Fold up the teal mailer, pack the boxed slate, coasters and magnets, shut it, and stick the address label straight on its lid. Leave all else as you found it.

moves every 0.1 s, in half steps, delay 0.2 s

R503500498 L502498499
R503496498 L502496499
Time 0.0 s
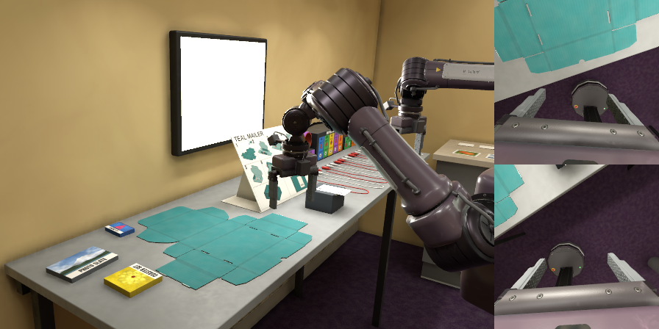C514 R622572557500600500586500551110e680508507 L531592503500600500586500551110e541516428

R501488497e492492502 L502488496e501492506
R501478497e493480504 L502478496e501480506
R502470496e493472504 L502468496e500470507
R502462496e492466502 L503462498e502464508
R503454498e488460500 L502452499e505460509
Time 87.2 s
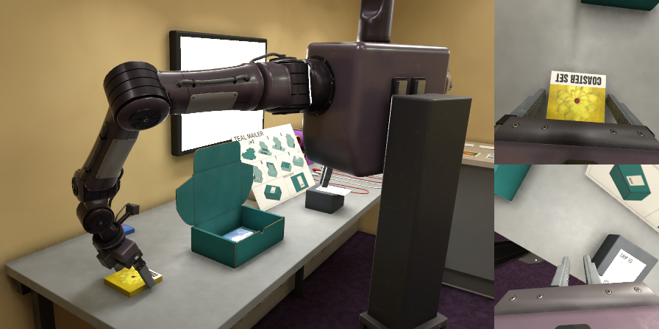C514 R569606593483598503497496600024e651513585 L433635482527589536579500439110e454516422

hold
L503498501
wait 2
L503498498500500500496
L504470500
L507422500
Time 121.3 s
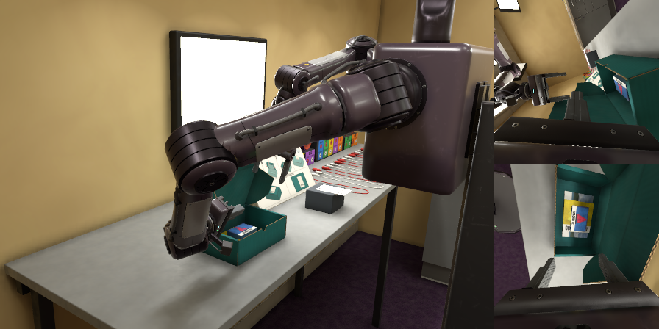C514 R516586544483597515414478546077e587495574 L498598508561500579460587531000e482536402

R467520450493514500500e446512462 L502526503537500548500
R471522457e457516469 L500522504535500545500
R484512477 L500512504520500527500
R496504493500500500500
L504498500501498502500
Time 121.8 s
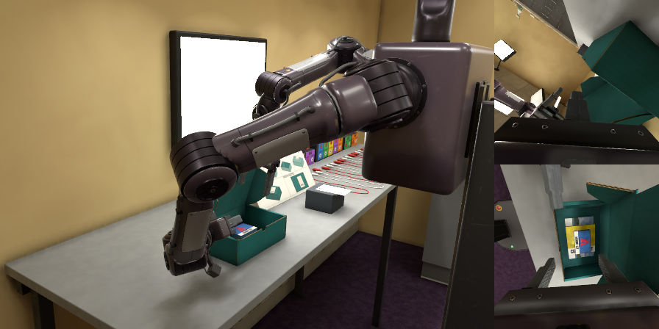C514 R506591530487599510422483560077e572496564 L497605509561500579431547554000e483542409

R505498501
hold
hold
hold
hold
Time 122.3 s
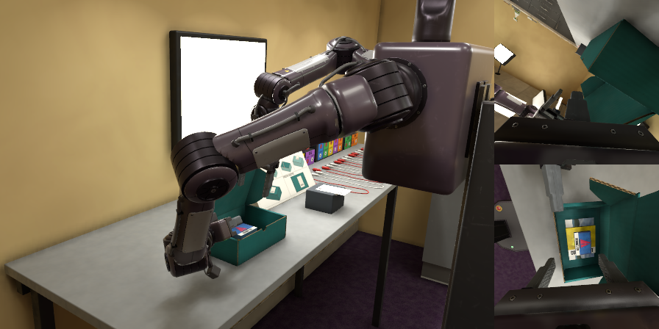C514 R506591530487599510422483560077e571496563 L497605509561500579429545554000e483542410

hold
R505500501
hold
hold
hold
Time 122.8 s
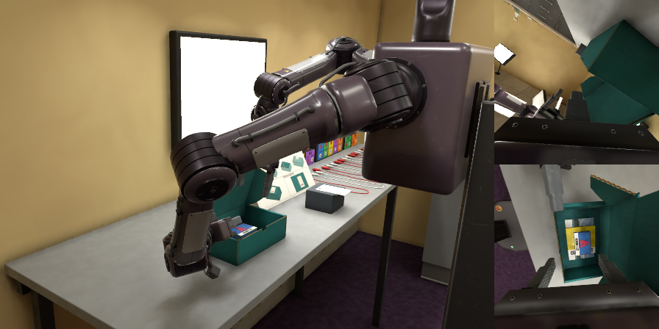C514 R506591530487599510422483560077e571497563 L497605509561500579429545554000e483542410

R536488530504472500496 L476494466497498502511
R567480556510444497490 L449488435490496503528
R567478556510444497500 L457474449480488509500
R550482543510454497500 L474462475470482515500e488398447
R540486537510458497500 L478458485465480515500e502400435
R535486537510456497492 L478458485462478517513e517416426
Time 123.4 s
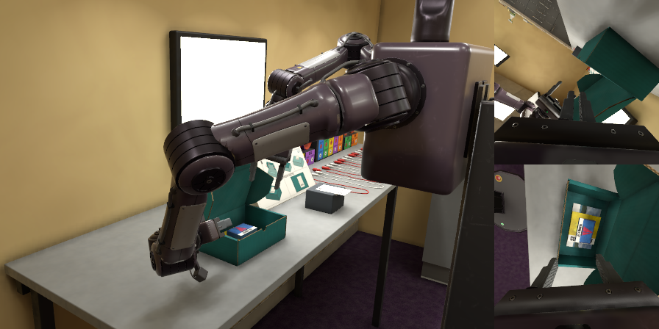C514 R515588539485598511407482532067e582492570 L489603500557508582425547547016e482533402

R530484540511448496500e541478511 L479454491455474521500e529434426
R529484543513440495500e543478510 L485450497448472523500e531456438
R530480545515432494492e545480511 L491450508441468525505e518468471
R532480551517422493500e551482508 L492454523431464528500e482458529
R522482550518420492495e542482506 L492460534432462530500e458442591
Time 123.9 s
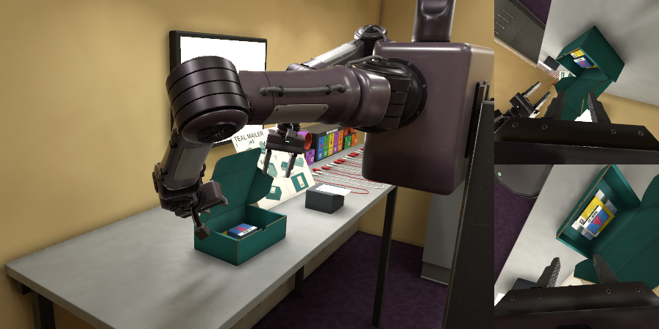C514 R524584550483597514403485483059e595487575 L482590497531549581410543508041e488512381

R505490541517428493500e521488500 L495470544438464529500e448442634
R492494530517434493500e505490497 L501478546445468525500e459440666
R473498522518428492500e486490492 L507492549450472522500
R456504516521422493500e469506495 L513506550456474520500
R466504508516444496500e475516501 L514510533471482514500
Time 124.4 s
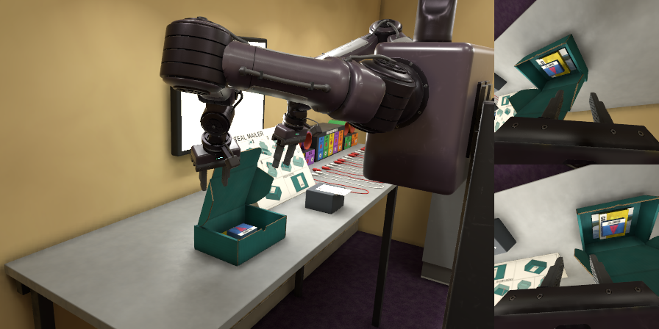C514 R526581562478596516442501418046e603482575 L480580508488592537409505458046e479494416

R489502502e488512503
R501498495502496499500 L505500497
hold
hold
hold
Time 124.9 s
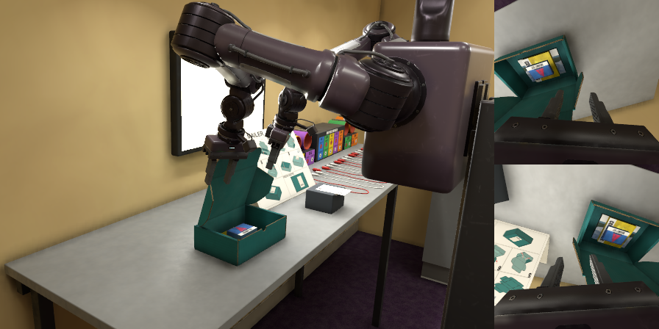C514 R521582565476596517472510405046e601483575 L482582514477595519415490449046e481491432

hold
R500500500 L500502500
hold
hold
hold
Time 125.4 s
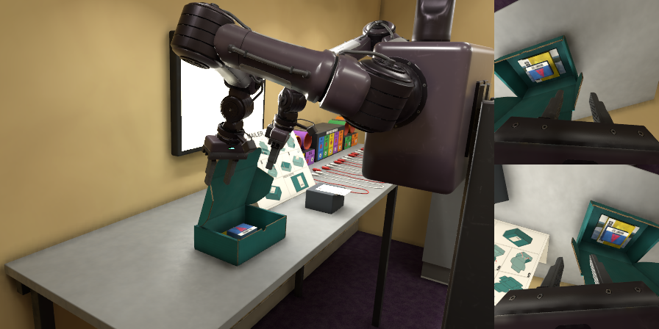C514 R520582564476596517472510405046e600483575 L481582514478596519414490449046e481491432

hold
R500518504504488500493e495522507 L493516500498510504493
R498536513507476500486e495536512 L486536499497520506486
R496544514506478499500e493536511 L484544500499522505500
R495542512506484499478e486536508 L485542502499516505478
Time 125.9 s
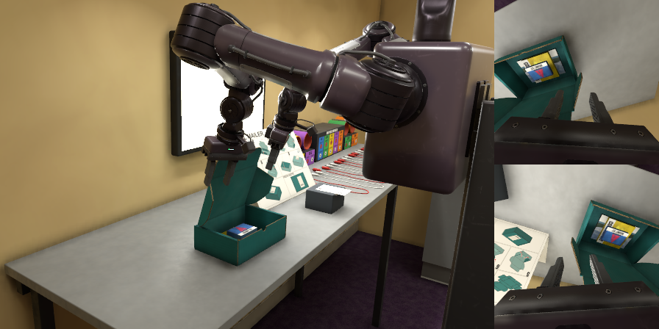C514 R520585565475595518478512403046e600487577 L480585513477595519412488454046e480493433

R492540507504490500500e482534505 L489540504499508503500
R491538505500496500476e480526502 L493538504500502500476
R497522502500500500500 L495522503
R500506500
hold
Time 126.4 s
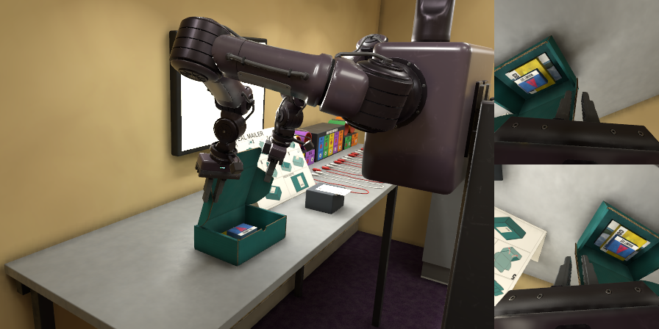C514 R518595568474595518489515402011e597494578 L476595515476595521408485463010e480497435

R504498502497504499500 L498500497499498498500
R495492503489514493500 L496494505495486487500
R488488503482528485500 L495488512492474477500
R488490495483540491500 L502492511496462481500
R493496488488546500500 L510498510503454489500
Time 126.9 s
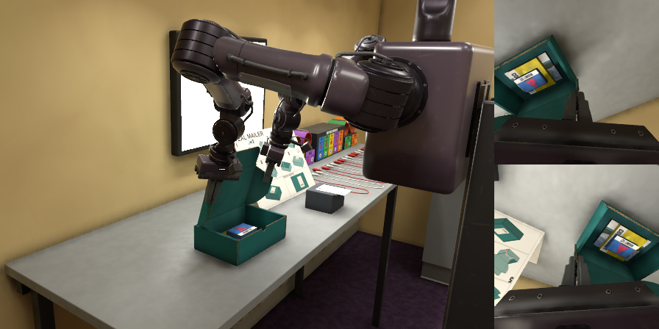C514 R517595568477596516486513402002e595494577 L476595516479596518409488460002e480498437

R496498481493548504500 L517500506506452494500
R497500479495548507500 L519502505510454497500
R503506477501542513500 L522508501514462504500
R508512477506534519500 L525514495519470512500
R515518478514518524500 L525520488523482519500
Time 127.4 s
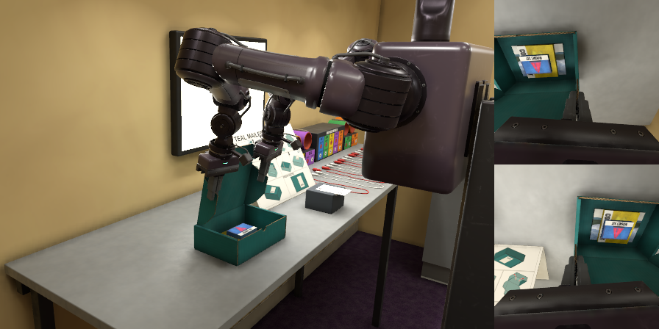C514 R513595565482598513447502415002e591497576 L478595520483598514431498428002e480501441

R521524481519504526500e510510506 L525526483524496526500
R524528482522498527500e505514504 L522530483523500528500
R522530483524498526500e500528504 L521530484521502529500
R517530486524498526500e492534502 L517532486521502529500
R515530487521500525500e496540500 L515532487521500525500
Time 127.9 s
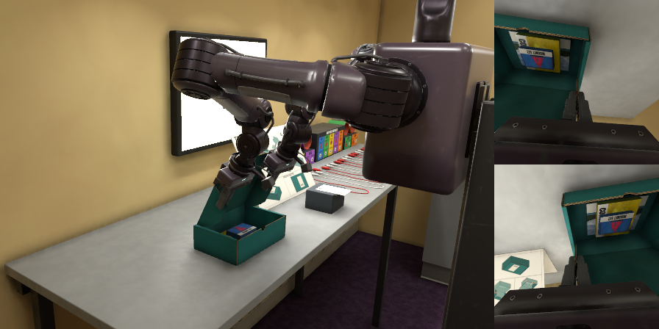C514 R518601559459585532436498424002e595503579 L485601517458585532441502419002e479507439

R509518492513500515500e499532503 L511520491512500514500
L506506494502500503500
hold
hold
hold
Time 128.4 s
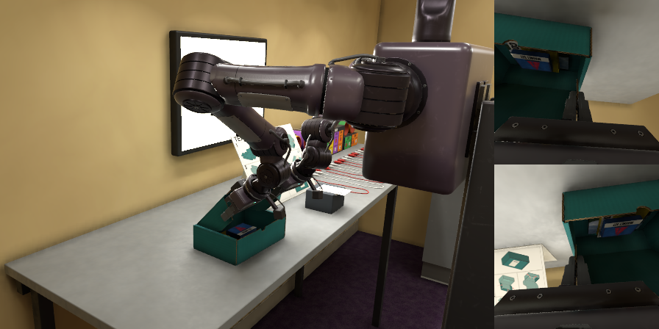C514 R520606557446573543436498423002e594509579 L487606515446572543440502420002e479511441

hold
R503498498
hold
hold
L503500498499500498512
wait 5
L511490491501500502500
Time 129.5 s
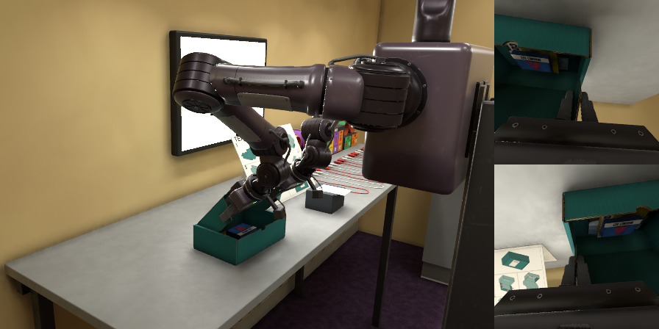C514 R520606557446573542436498423002e594509579 L487607515446573542440502420014e479511441

L527476480505498504500
L539464468506498503500
L540454461506500494500e496482477
L525462460508502482507e486464427
L508480466512502468500e485466370
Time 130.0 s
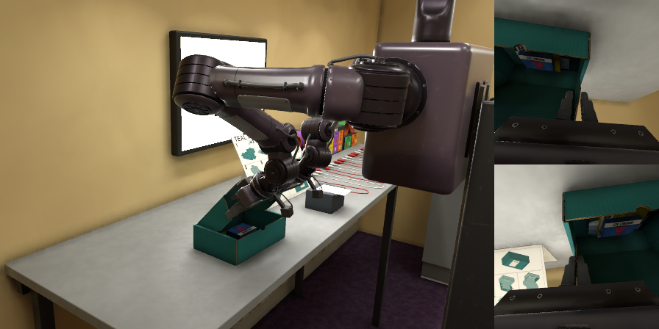C514 R520606557446573542436498423002e594509579 L492602511445571544441504420014e479512440

L496490472514504460500e496472348
L492490477516506456513e512484348
L489490476520506447500
L488488475524508438503e543536346
L486484480527508431500e548550375
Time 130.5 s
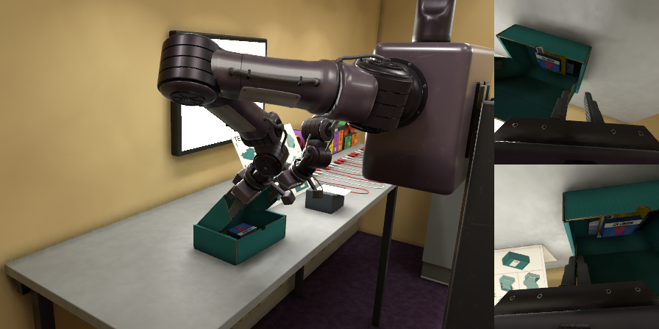C514 R521606557446573543436498423002e595509580 L494596502469579553444530423027e478504408

L487482485528508429500
L489480493527508427500
L489478502527508427504
L494478506527508427500
L498476508527510427500
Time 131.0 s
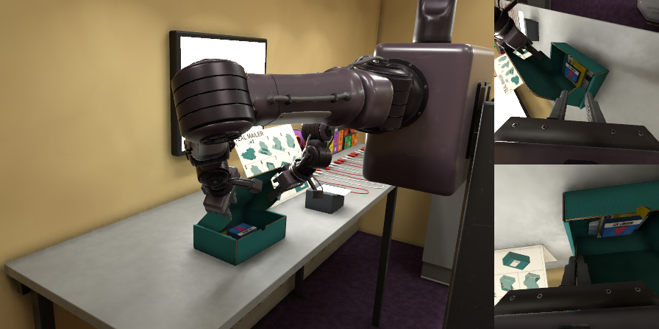C514 R521606557447573543436498423002e595509580 L491592498522566572475575439030e488513380

L500476512526510429500
L504476514525508430500
L515480522521506444500
L528486532515504462503
L523492528509502479500
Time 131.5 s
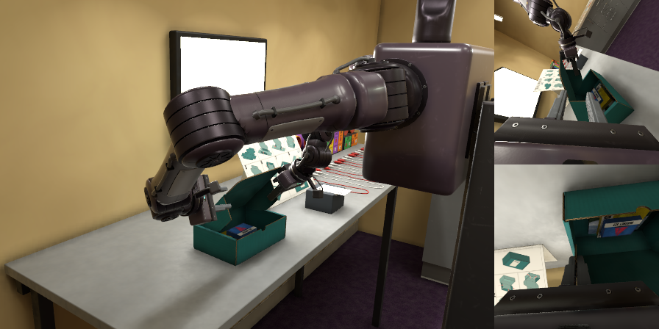C514 R521606557447573543436498423002e595509580 L488586500558517580529587460034e485524388

L511496512
hold
hold
hold
hold
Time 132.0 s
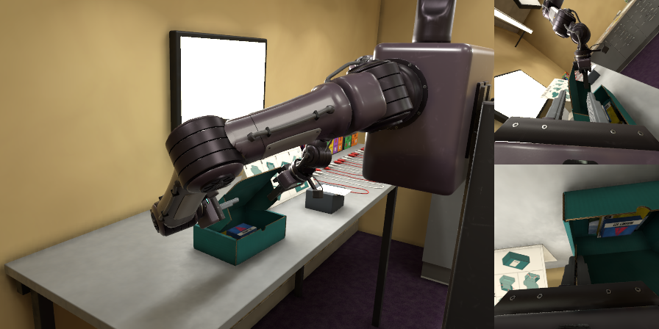C514 R521606557447573543436498423002e595509580 L492585505561500579544583466037e485533392

hold
hold
L505498501
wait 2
L503498501
hold
L503498501499500498497
L503490512488500486500
L504482528476502470500
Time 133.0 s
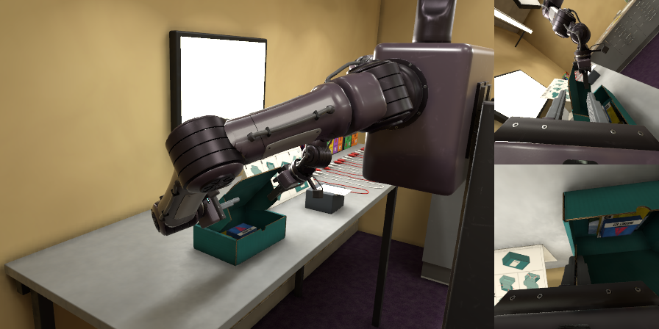C514 R521606557447573543436498423002e595509580 L492584506561500579545583465037e485533393

L514484536481502474493
L525494536491500489466
L521498525
L509498508
hold
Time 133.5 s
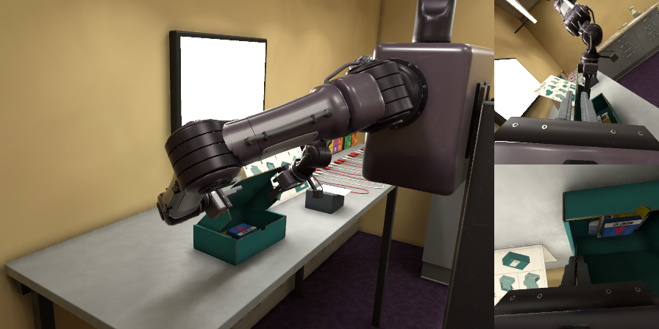C514 R521606557447573542436498423002e595509580 L496582514562500578557569455007e484534396

hold
hold
R502500499500500500512
hold
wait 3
R502498499
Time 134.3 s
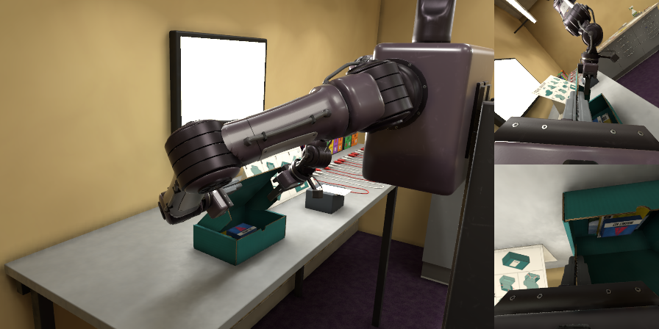C514 R521606557447573543436498423009e595509580 L496582514562500578557569455002e484535396

R509492495501500502500
R524480482503500505500
R540466473504502507500
R548456470501504506500e508502502
R550454487491512505500
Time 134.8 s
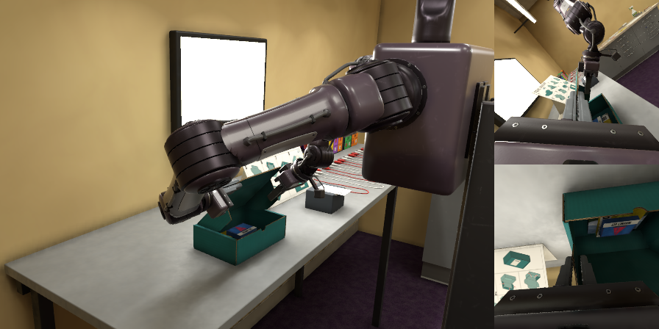C514 R522604555445572543436498423014e595509580 L496582514562500578557569455002e484535396

R554462526474528503500
R549468550461540504515 L506502499505500509500
R528470541457548506500 L511510496520500527500
R507472524460550502534 L514518492534500543500e495498512
R489472513462550501500 L513524490539500547500e494498517
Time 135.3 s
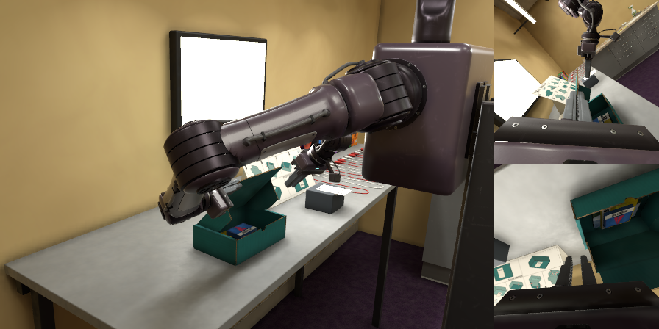C514 R536593558452578540420480443014e615507584 L496582514562500578553574458002e484534396

R480472505463552500540 L508524491540500549500
R478474499462552499500e469482495 L508526493541500551500
R476476491465552499523e462466490 L508526493539500552500
R469482478467552498500e447458484 L509528495538498550500
R463490464470550496500e434476482 L505528497540498549500
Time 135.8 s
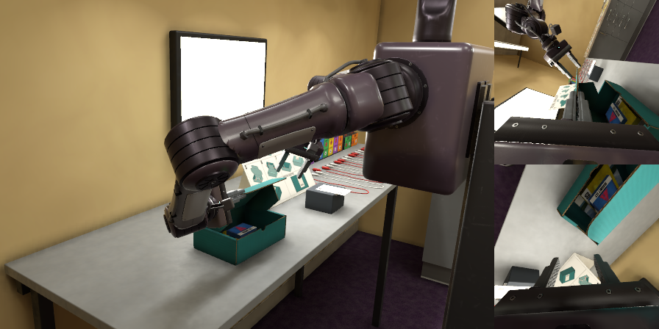C514 R533586561467590530406468492065e612503583 L499588512562499578517598487002e483534399

R458502450477542497500e424484477 L503526498540500549500
R455510443482536497500e417484467 L502526499538500550500
R454510441484532496500e420492465 L500526500538500550500
R456512440486530496500e425502465 L500528500539500552500
R459514441486528496500e431498461 L501528502539500552500
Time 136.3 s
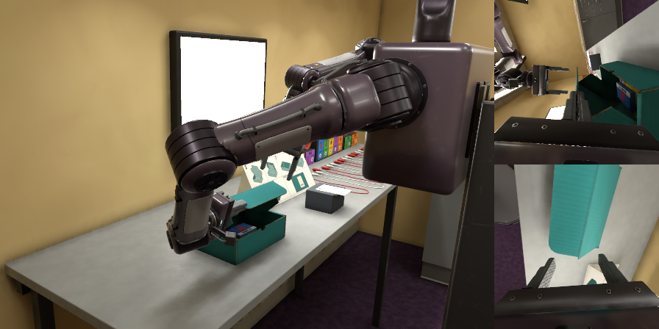C514 R522585550480596517412475540077e594495577 L500596511562500578472593523002e482537404

R462516446489520497500e439502461 L499526503538500550500
R465520451495510499500e445512465 L499526503538500550500
R473520460498504501500 L499522503531500542500
R489512481 L503512501516500523500
R500502496 L503500501505500509500
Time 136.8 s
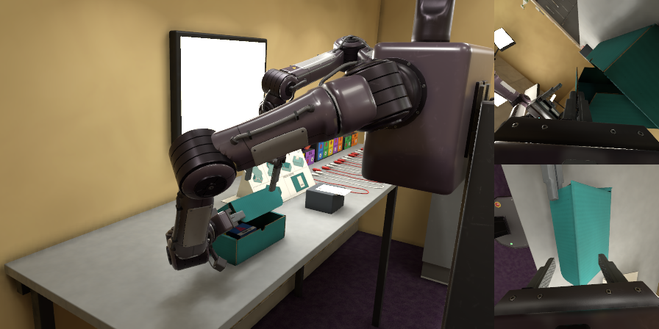C514 R509591534487599511422483561077e574497565 L498604512562499579433552553002e483542412

hold
hold
L504498500
hold
R505498501
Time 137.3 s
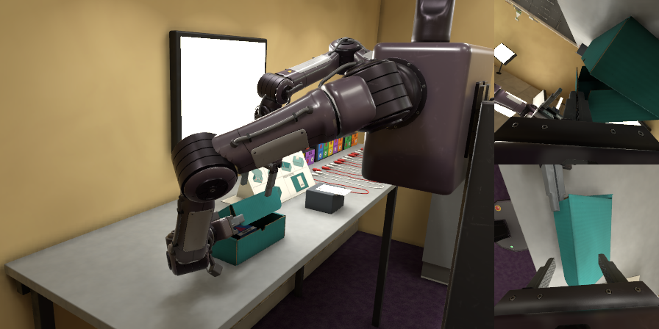C514 R508592532487599511423483561077e573497565 L498605512562499579430546555002e483543412

hold
R505498501
hold
hold
R502518503
R499536505500498500500
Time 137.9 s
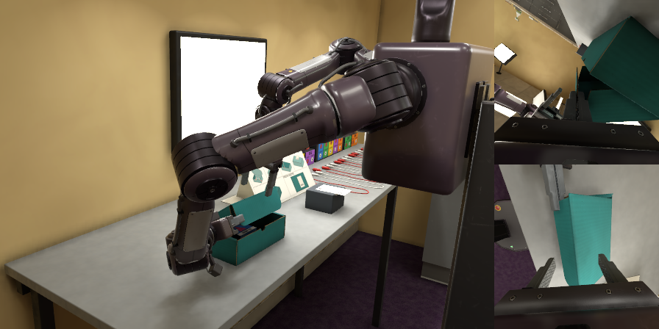C514 R508591532487599511423483561077e574497565 L498605512562499579430546555002e483543412

R499540505
R499538505501498502500
R499534505501498502500
R500528504500500500481 L504498500501502502510
R501514502500500500500 L504498500501502502507
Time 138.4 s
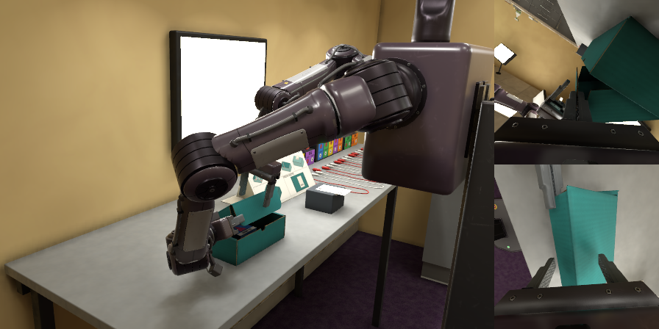C514 R507602534486598511422483560077e572503565 L498605512561500579430546555002e483543412

R503504501
hold
hold
hold
L500498500
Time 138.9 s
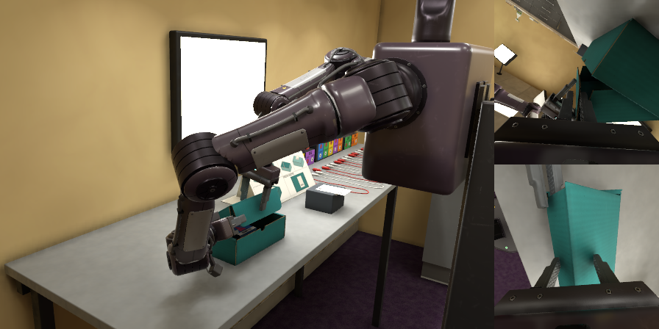C514 R506604534486598511422482560060e571504565 L498605512562500579430545555009e483543412

L489498485
L477498467498500501500
L461498453
L450500453497502506523
L435504487490506522500
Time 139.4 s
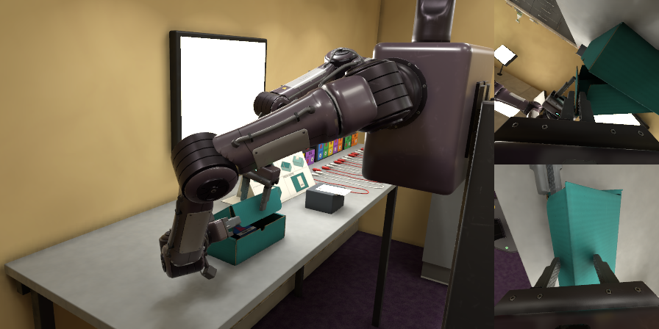C514 R506604534486598511422482560059e571504565 L493605505562500578430545555008e483542409

L424504528482508538540
L422504549479510544540
L421506552479510547540
L423508555479510547540
L428510560479508547540e501466582
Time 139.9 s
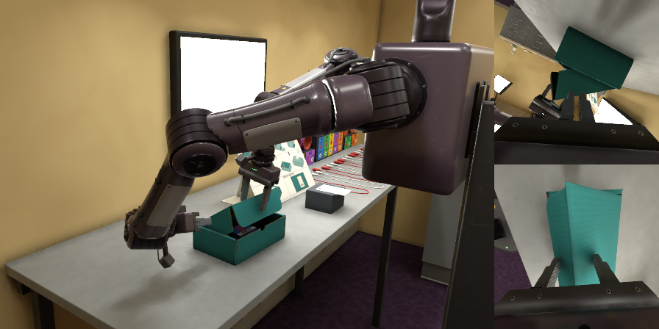C514 R506604534486598511422482560059e571504565 L471607511562533571422529555013e478531421

L439516567479508544540e508478586
L451522575480508541528e518496591
L462526582482508540500e531514598
L474526584484508537500
L505524578489504525500
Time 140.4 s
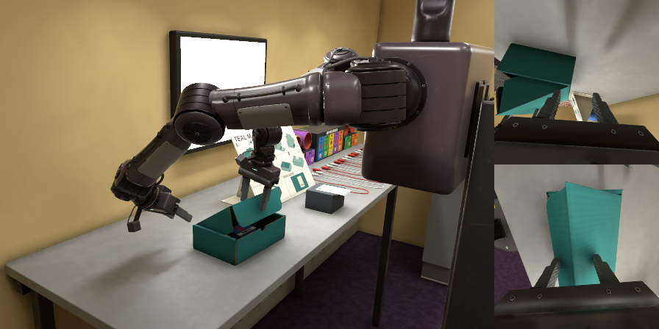C514 R506604534486598511422482560059e571504565 L454613530547568556420507559070e481525445

L535522570494502513500
L552522558497500506500
L559518554
L558518550
L556514542
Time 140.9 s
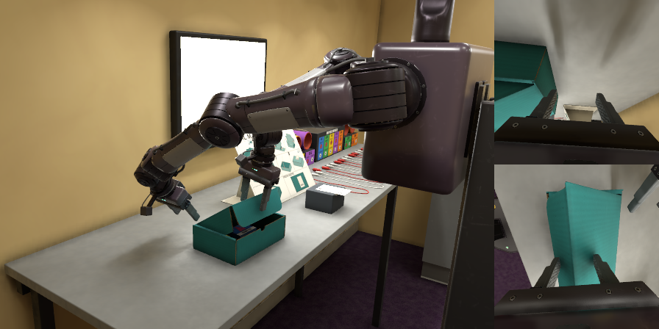C514 R506604534486598511422482560059e571504565 L459619548539577551421500561070e490531459

L542506517
L527500494
L514496488
R504500500 L508496493
hold
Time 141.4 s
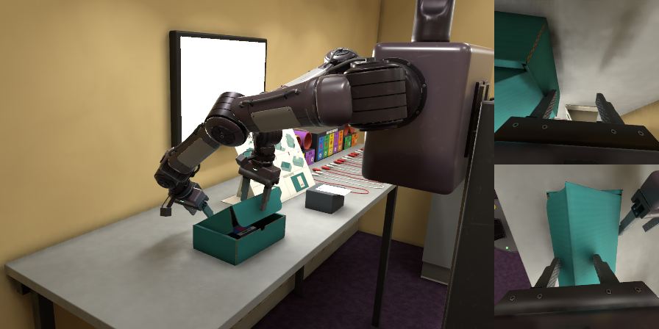C514 R506604534486598511422482560059e571504565 L470621555539577551421500561070e492530463

hold
R504506500506500506490
R503510498511502515500
R503512498513502518500
R502512499513500515500
R503514498512500514500
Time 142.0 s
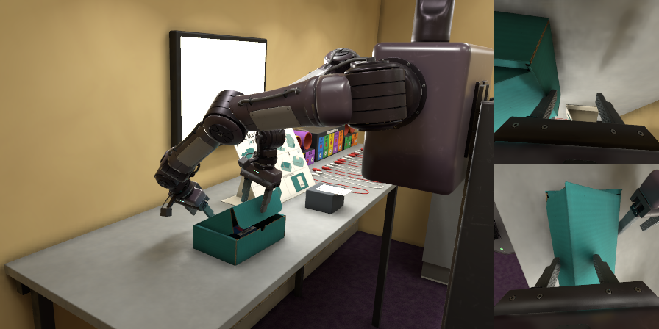C514 R507605534481597515423476560058e571505565 L470622554539577551421500561070e492530463

R502514499510500513500
R502514499509500511500
R502512499508500509500
hold
hold
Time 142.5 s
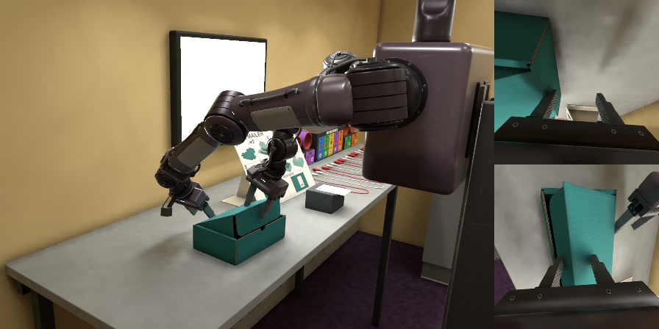C514 R508609533468591525428459556050e570507564 L470622554539577551421500561070e492530463

R498500501501500502500
hold
hold
R502498499500500500500
hold
hold
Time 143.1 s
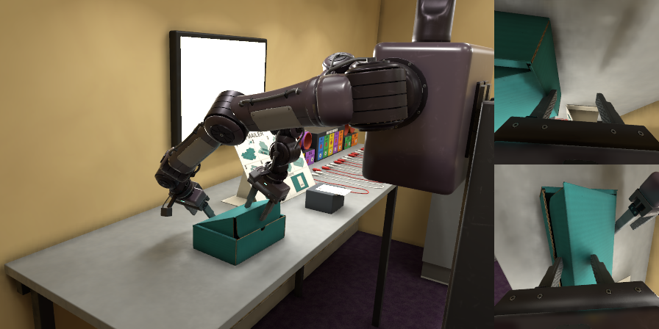C514 R508610533467591526429458556050e570507564 L470622554539577551421500561070e492530463

hold
hold
R498506501504500507500
R497514502509500511500
R497516499509500511500
R499514498509500511500 L505498497
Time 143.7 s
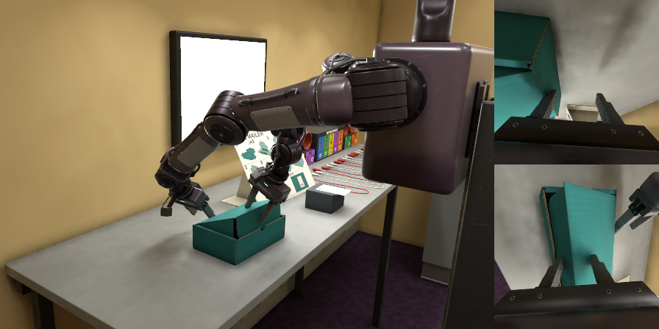C514 R508611533464589529430454555050e569509564 L470621555539577551421500561070e492530463

R501512497508500509500
R501512497508500509500
R501508497504500507500
hold
hold
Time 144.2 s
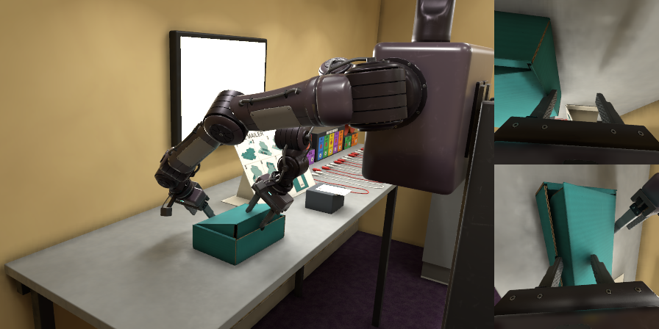C514 R508614533457584534434445552050e568511562 L470621554539577551421500561069e492530463

R509502492
R517504486
R517514486
R515528489
R513540490499498498503
